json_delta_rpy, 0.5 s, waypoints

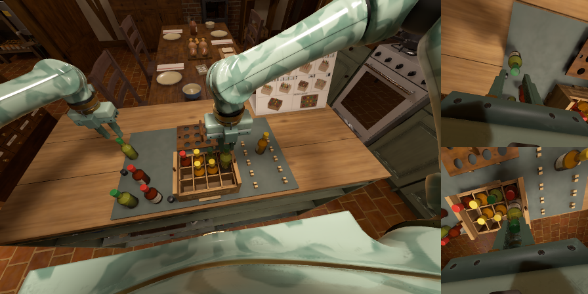R 360 -70 212, 0 0 -100, 0 -100 0, 20. L 510 316 165, -1 0 -100, 0 -100 0, 34. Base. Camera 110 -11 573, 57 -9 -82, -16 -99 0

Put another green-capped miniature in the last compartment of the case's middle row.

{"right": {"position": {"x": -0.1, "y": 0.3, "z": -12.5}, "rotation": {"roll": -0.6, "pitch": -0.4, "yaw": 0.0}, "grip": 0.00}, "left": {"position": {"x": 0.4, "y": -1.0, "z": -29.0}, "rotation": {"roll": -0.1, "pitch": -0.5, "yaw": 0.0}}, "base": {"forward": 0.1, "left": -0.2, "turn_left": 0.0}}
